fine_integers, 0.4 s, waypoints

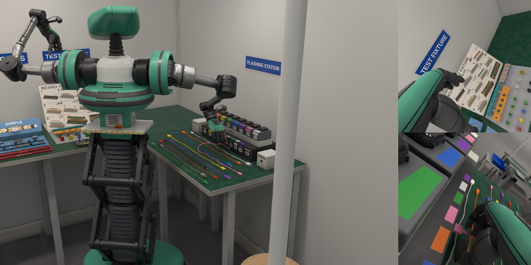R 313 -446 35, -2 -8 -100, -82 -57 6, 11, tips 18 29 107, 17 67 108, 6 43 74, -10 40 66, -22 39 60. L 371 467 510, 0 0 -100, -100 0 0, 96, tips 15 12 123, 21 -106 124, 4 -106 125, -13 -107 122, -28 -104 102. Base. Camera -1637 -568 763, 94 12 -32, 12 -99 0
31272,-44639,3542,27167,-14196,257,1146,1752,2864,10670,1724,6694,10758,603,4327,7390,-989,3971,6566,-2158,3888,5964,37091,46682,50974,22196,-22200,-21,9600,1501,1198,12309,2111,-10565,12424,395,-10619,12530,-1256,-10691,12154,-2815,-10437,10222,0,0,0

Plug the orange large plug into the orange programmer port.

30503,-41877,5876,28316,-11925,188,921,1749,2966,10616,1720,6404,10784,573,4322,7352,-993,3990,6660,-2139,3890,5996,37060,46709,50977,22197,-22200,-16,9600,1501,1198,12309,2111,-10565,12424,395,-10619,12530,-1256,-10691,12154,-2815,-10437,10222,-31,17,-2
